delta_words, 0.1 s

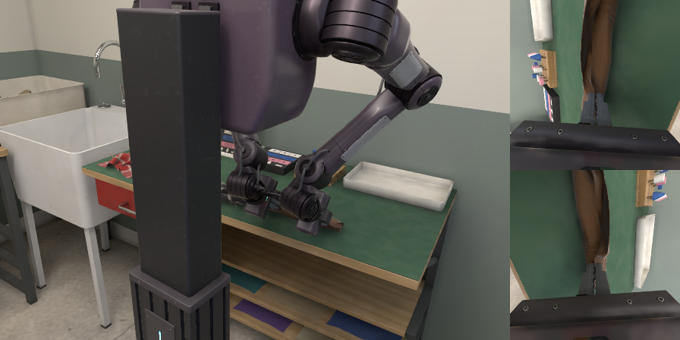R 201 554 993, 44 61 66, 34 -79 51, 2. L 70 554 1082, 43 61 66, -33 79 -51, 2. Base. Camera 1404, 1 38 92, 100 -2 0

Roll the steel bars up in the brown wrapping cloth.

R right 0 tipaway 0 open 3 L down 1 tipaway 0 open 3 B500500500
